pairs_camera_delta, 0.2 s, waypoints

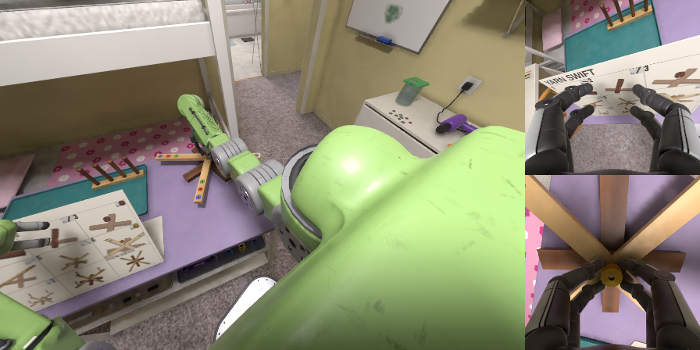R -270 -107 862, 0 61 79, 75 52 -40, 23, tips 19 -20 146, 18 20 147, -18 20 147, -18 -19 146. L -559 138 401, -44 21 87, 90 5 44, 56, tips 18 36 146, 18 -36 146, -18 -36 146, -18 36 146. Base. Head -50 52. Camera 698, 0 -61 -79

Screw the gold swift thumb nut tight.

R: position x=-1 y=+0 z=+0 rotation rx=+0.0 ry=+0.1 rz=+0.2 grip=-23 thumb thumb_x=+0 thumb_y=+8 thumb_z=+0 index index_x=+0 index_y=-11 index_z=+0 middle middle_x=+0 middle_y=-10 middle_z=+0 ring ring_x=+0 ring_y=+9 ring_z=+0 | L: position x=+0 y=+0 z=+0 rotation rx=+0.2 ry=+0.2 rz=-0.1 grip=+1 thumb thumb_x=+0 thumb_y=+0 thumb_z=+0 index index_x=+0 index_y=+0 index_z=+0 middle middle_x=+0 middle_y=+0 middle_z=+0 ring ring_x=+0 ring_y=+0 ring_z=+0 | base forward=+0 left=+0 turn_left=+0.0
